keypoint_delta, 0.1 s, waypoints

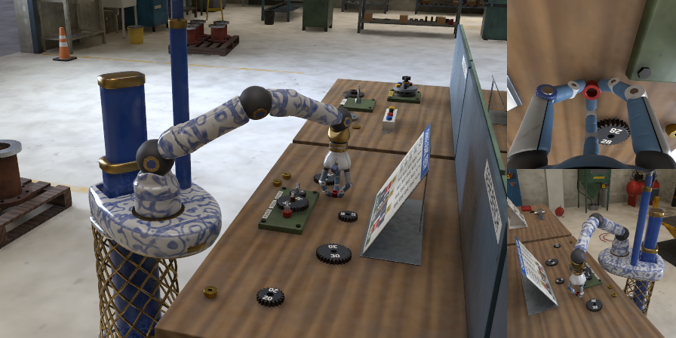R 280 774 1745, 0 100 -1, -73 1 69, 22, tips 0 -19 146, 16 11 146, -17 9 146. Base. Camera 1648, 0 37 93, 100 -1 0

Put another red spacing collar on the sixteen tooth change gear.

R489432496489500509511499489t500511495i487491493m514492493 B500500500
